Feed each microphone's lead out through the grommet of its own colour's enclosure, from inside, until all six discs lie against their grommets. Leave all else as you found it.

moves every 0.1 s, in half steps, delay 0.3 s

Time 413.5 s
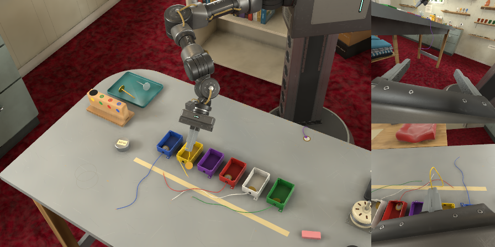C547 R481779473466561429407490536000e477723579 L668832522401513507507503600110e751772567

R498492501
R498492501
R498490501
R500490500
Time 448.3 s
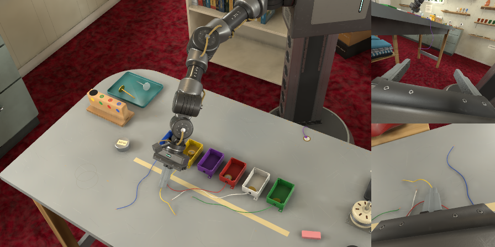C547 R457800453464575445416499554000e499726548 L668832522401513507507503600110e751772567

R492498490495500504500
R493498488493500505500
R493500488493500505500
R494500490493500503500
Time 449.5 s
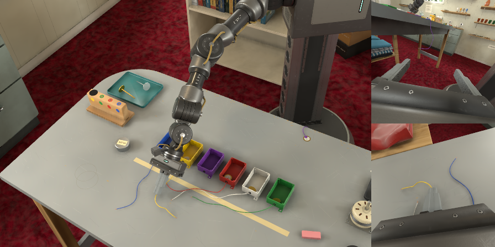C547 R453800446458565436416499554000e502732546 L668832522401513507507503600110e751772567

R496498495497500503500
R496500495496500501500
R495500493496500501500
R497500493496500501500
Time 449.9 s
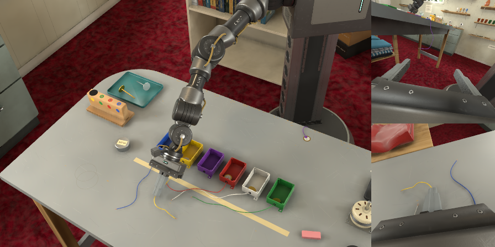C547 R452800445457562435416499555000e503733545 L668832522401513507507503600110e751772567

R497498493497500503500
R500500500500500500500
R501500502500500500500
hold
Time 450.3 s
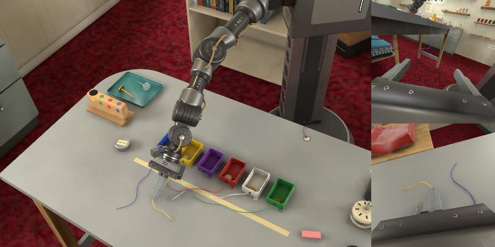C547 R452800444457561433416500555000e504735544 L668832522401513507507503600110e751772567

R499500498498500501500
hold
hold
hold
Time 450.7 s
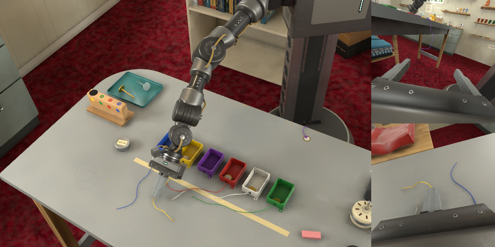C547 R452800444456560433416500554000e503735545 L668832522401513507507503600110e751772567

R497500499
hold
hold
hold
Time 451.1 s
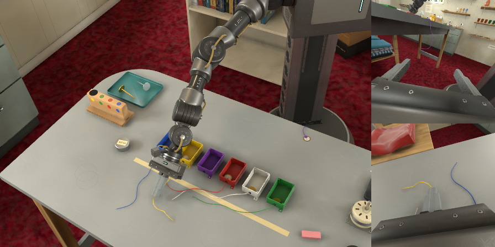C547 R452800444456560433416500554000e503735545 L668832522401513507507503600110e751772567

hold
hold
hold
hold
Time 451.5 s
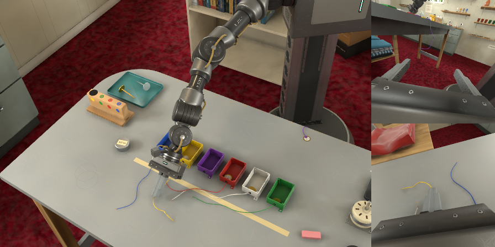C547 R452800444456560433416500554000e503735545 L668832522401513507507503600110e751772567

hold
hold
hold
hold
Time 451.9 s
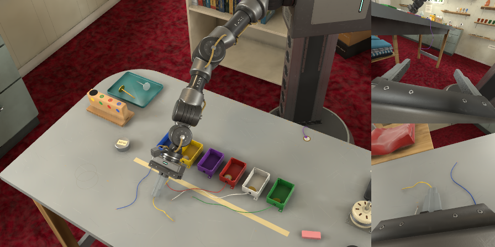C547 R452800444456560433416500554000e503735545 L668832522401513507507503600110e751772567

hold
hold
hold
hold
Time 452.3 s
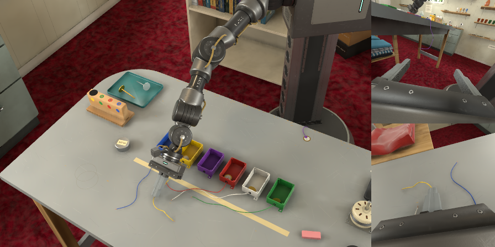C547 R452800444456560433416500554000e503735545 L668832522401513507507503600110e751772567

R499500496498500501500
R496500495
R496500495
R496498495
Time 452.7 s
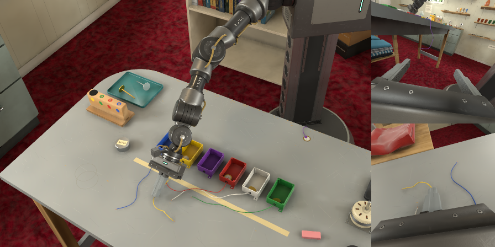C547 R452800444456560433416500554000e503735545 L668832522401513507507503600110e751772567

R497500493
R496500491
R500502500500500500500
R499500503
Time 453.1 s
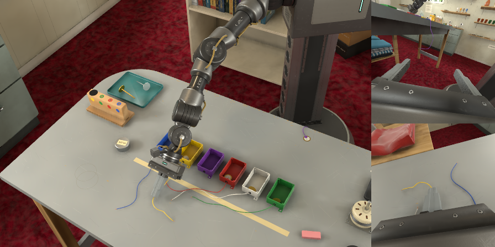C547 R451799443456560433416500554000e504735545 L668832522401513507507503600110e751772567

hold
R499500496
hold
hold
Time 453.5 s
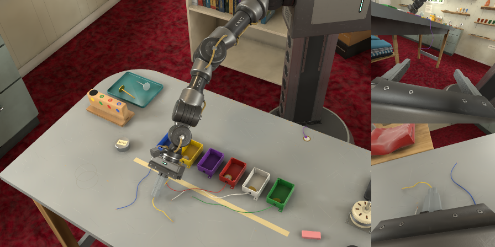C547 R451800444457560433416500554000e504735545 L668832522401513507507503600110e751772567

hold
hold
hold
hold
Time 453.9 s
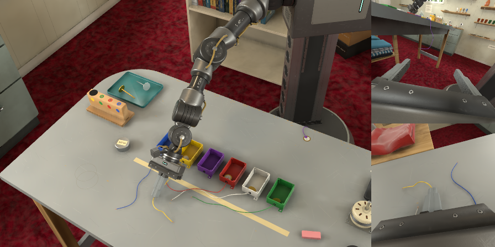C547 R452800443457560433416500554000e504735544 L668832522401513507507503600110e751772567

hold
hold
hold
hold
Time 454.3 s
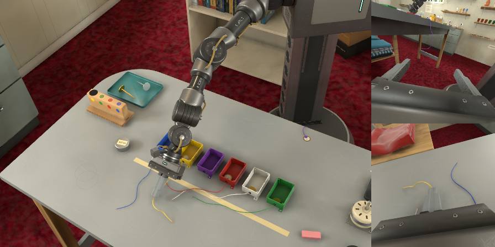C547 R452800443457560433416500554000e504735544 L668832522401513507507503600110e751772567

hold
hold
hold
hold
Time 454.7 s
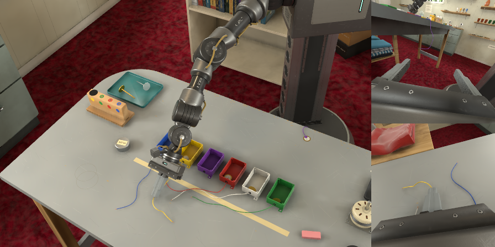C547 R452800443457560433416500554000e504735544 L668832522401513507507503600110e751772567

R500500500500500500500
hold
hold
hold
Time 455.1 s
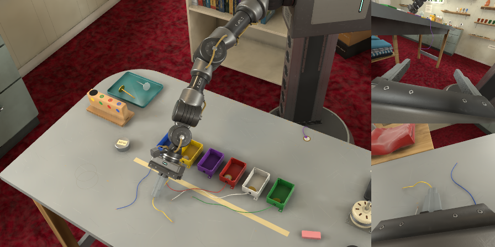C547 R452800443457560433416500554000e504735544 L668832522401513507507503600110e751772567

R500500500
hold
hold
hold
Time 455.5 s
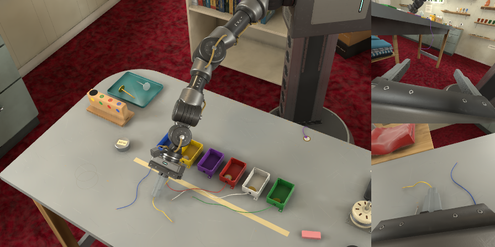C547 R452800444457561433416500554000e503735545 L668832522401513507507503600110e751772567

hold
R499500498500500500528
hold
hold
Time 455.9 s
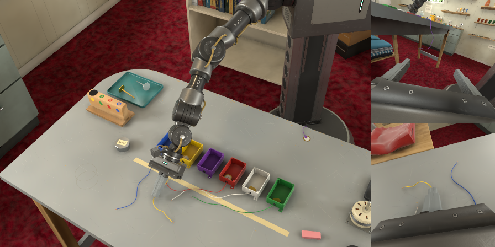C547 R452800444457561433416500554000e503735545 L668832522401513507507503600110e751772567

hold
hold
hold
R501488502498500501500
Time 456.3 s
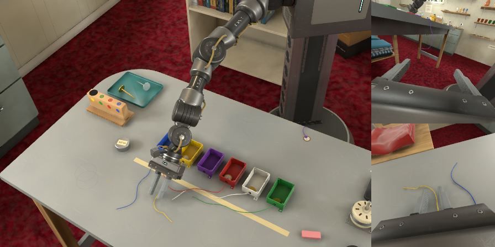C547 R452800444457561433416500554028e503735545 L668832522401513507507503600110e751772567

R502470506
R509454518
R520450535
R537456554502500499485
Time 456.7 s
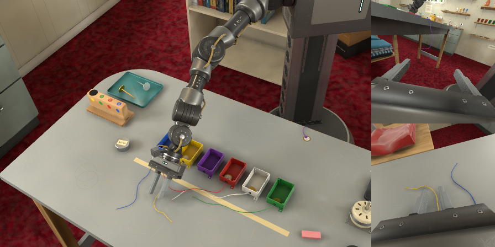C547 R452798444457560433416500554028e503734545 L668832522401513507507503600110e751772567

R555464573504500499500
R575474580512498493500
R591488576523496487500
R601498569529494482500
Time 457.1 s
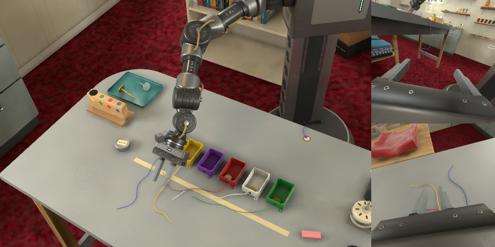C547 R457789452456560433416500554027e492724555 L668832522401513507507503600110e751772567

R605506568533494480500e502470499
R600508566533494480500
R588508557529494482500
R568506546524496486500
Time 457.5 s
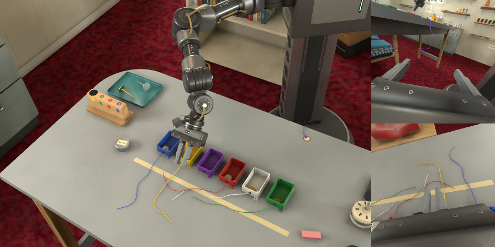C547 R476787467465573442414500552013e485718565 L668832522401513507507503600110e751772567

R544504530517498489500
R526504516510498494500
hold
hold
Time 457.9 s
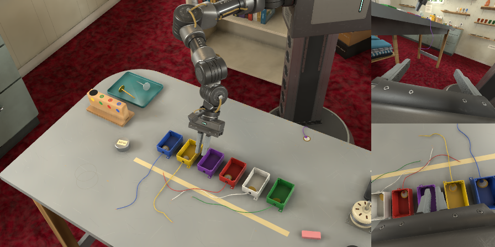C547 R492788478475586455413500549013e486714564 L668832522401513507507503600110e751772567

R501500502
hold
hold
hold
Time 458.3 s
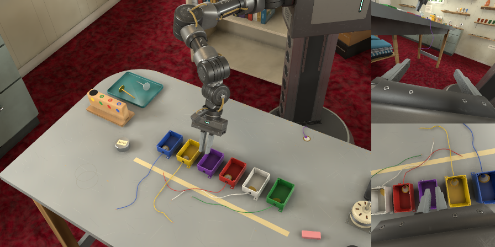C547 R494788479477587457412500548013e487713563 L668832522401513507507503600110e751772567

hold
R517498506500496500500
R538498515500492500500
R564498526500486500500
R581496534500482500500
R596496539500478500500e505486496
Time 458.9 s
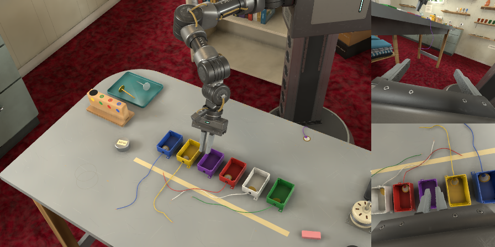C547 R496788479478588457412500547013e487713563 L668832522401513507507503600110e751772567

R605496542500476500500e509486490
R610496542500476500500e517490478
R608498543500476500500e523490471
R610498544498476501500
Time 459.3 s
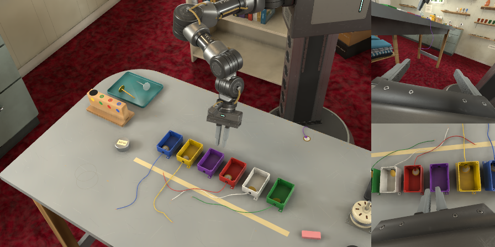C547 R511788486483587454407500536013e487712563 L668832522401513507507503600110e751772567

R609496545498476501500
R609496545496476501500
R610496542497476503500e561462443
R610498542501476502500e578456436
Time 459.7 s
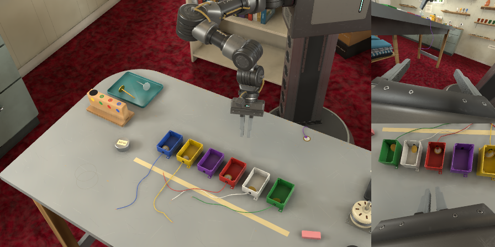C547 R534787494490587451402500520013e491710558 L668832522401513507507503600110e751772567

R608500543505476502500e585460438
R609506545513476501500e593456441
R603508543520478501500e594460449
R592506536522480500500e579472462
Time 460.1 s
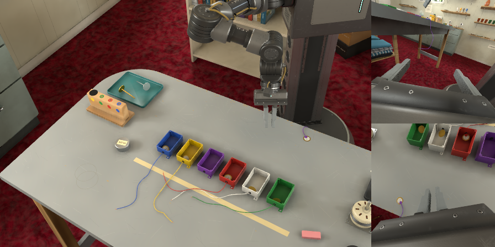C547 R556786503497586448400498503013e503704546 L668832522401513507507503600110e751772567

R577508531522482500500
R551504520516488498500
R531504513510492498500
R514502507
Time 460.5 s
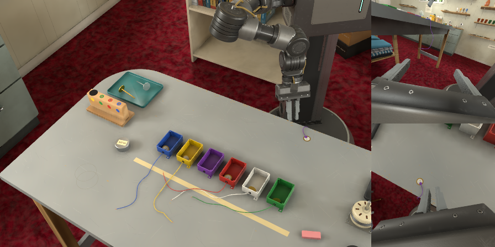C547 R578788512504591459401498487013e521696535 L668832522401513507507503600110e751772567

R506500504502498499500
hold
hold
hold
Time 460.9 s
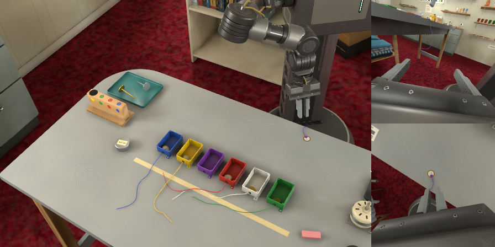C547 R585788515507594466402500480013e527696533 L668832522401513507507503600110e751772567

hold
hold
R501518491510508503503
R503538481520514503500
R505556474527520504500
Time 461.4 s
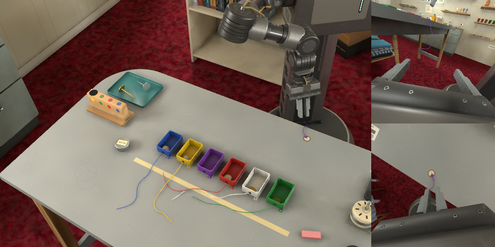C547 R586788515507594467402501480013e527696533 L668832522401513507507503600110e751772567

R505562474527522504500
R502554484519514503500
R501540493507506501500
R500524500
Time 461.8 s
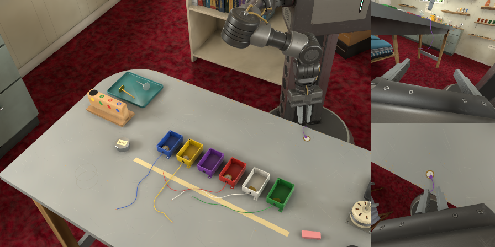C547 R586795512503597478401501489016e530701530 L668832522401513507507503600110e751772567

R498512501500500500500
hold
hold
hold
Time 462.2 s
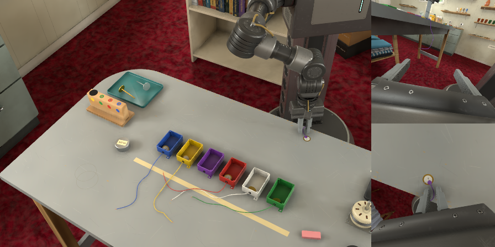C547 R586804509500599486400500496016e533707527 L668832522401513507507503600110e751772567

R500500500500500500484
hold
hold
hold
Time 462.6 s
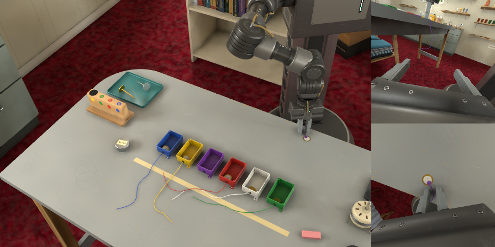C547 R586805509500599486400500495016e533708527 L668832522401513507507503600110e751772567

hold
hold
hold
hold
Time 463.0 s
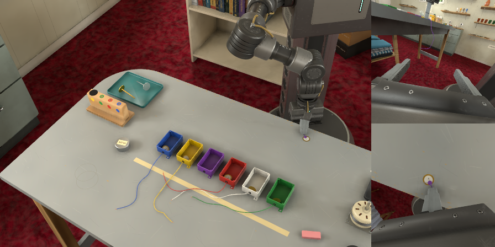C547 R586805509500599486400500495000e533708527 L668832522401513507507503600110e751772567

hold
hold
hold
R498480501495506498500
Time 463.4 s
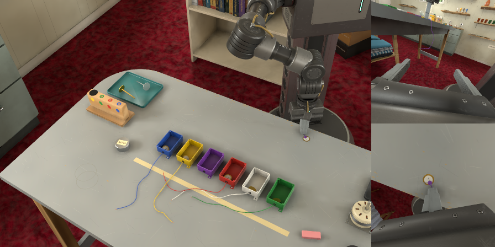C547 R586805509500599486400500495000e533708527 L668832522401513507507503600110e751772567

R496460501489512494500e481472512
R493444503484518491500e473458517
R486438503484522491500
R473434502486530491500
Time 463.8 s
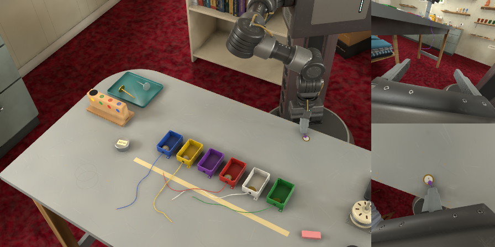C547 R586802509501599484400501498000e533707528 L668832522401513507507503600110e751772567

R460434501487540488500
R444436501490550487500
R434438501490558485500
R425446502491564484500e441464552
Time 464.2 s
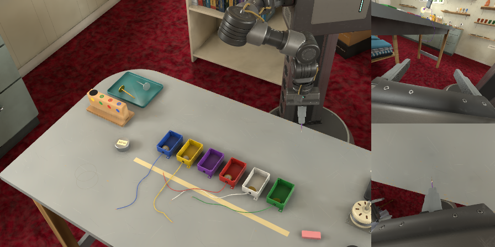C547 R582789510503596472402508516000e526699532 L668832522401512507507503600110e751772567

R417456503491568484500e445456557
R411470503491570482500e443470557
R405484506489570483500e440494554
R402502507489570483500e438516551
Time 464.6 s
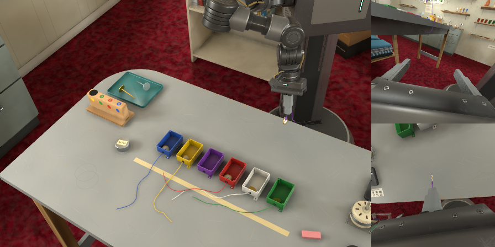C547 R568777510501594465418521554000e514691542 L668832522401513507507503600110e751772567

R402512507487568484500e440528548
R402520507490562485500e440534550
R403526511492556486500
R409530511497546488500
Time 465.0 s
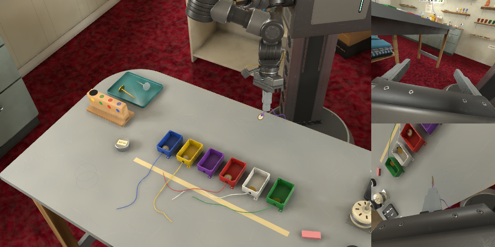C547 R549775512493591459457535583000e501689554 L668832522401513507507503600110e751772567

R412538512503538490500
R416542512508528493500
R420546515510522494500
R422546514511520496500
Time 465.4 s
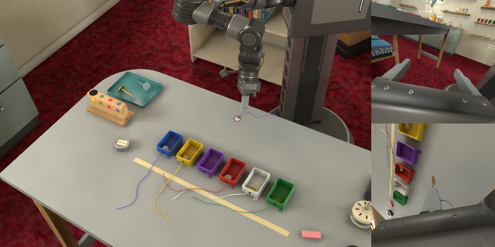C547 R529781514486590459495541591000e489697565 L668832522401513507507503600110e751772567

R422548516511520496500
R428546514516520496500
R432544512519518494500
R442540510527512491500
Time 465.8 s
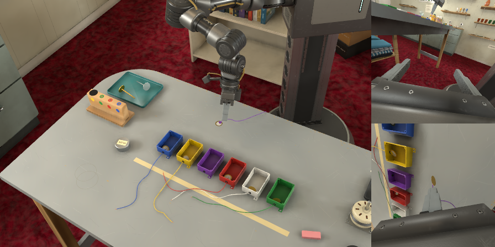C547 R512790517484593468512534593000e480707575 L668832522401513507507503600110e751772567

R451536511532508487500
R461532509532506489500
R469526508529506491524
R483516505517504493500
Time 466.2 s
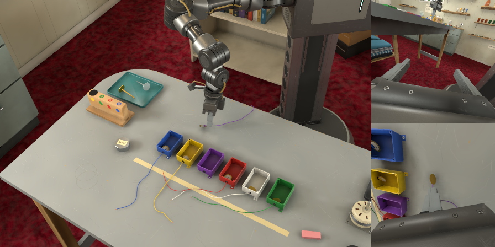C547 R499799520487598485524518596000e478712579 L668832522401513507507503600110e751772567

hold
hold
R500494500
R502480499
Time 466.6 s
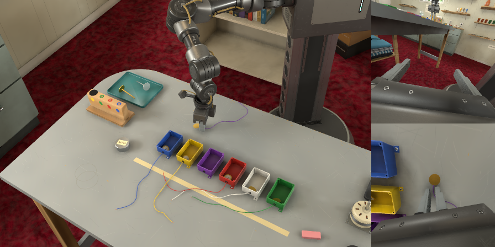C547 R494804521494600502527500596020e481712573 L668832522401513507507503600110e751772567

R504462499496500501500
R512446493483498507500e488484529
R519442488470498512500e482486542
R519454488472500511500
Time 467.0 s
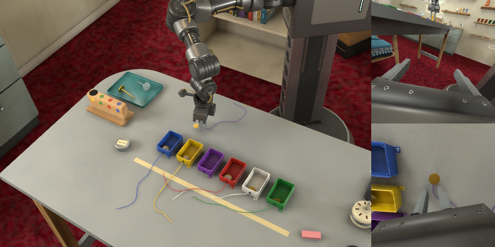C547 R494802521494600501527501596024e481712573 L668832522401513507507503600110e751772567

R514470492480500508500
R508486493489500504500
R503496497
hold
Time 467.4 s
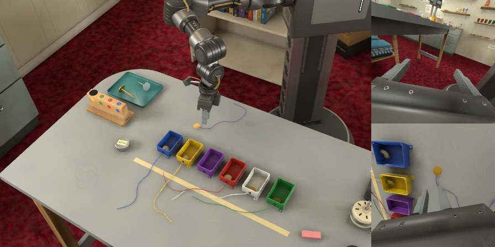C547 R497791519487598484526519595024e478709580 L668832522401513507507503600110e751772567

hold
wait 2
R515502511501504497489
R532504526502508495500
R551506542503514492500
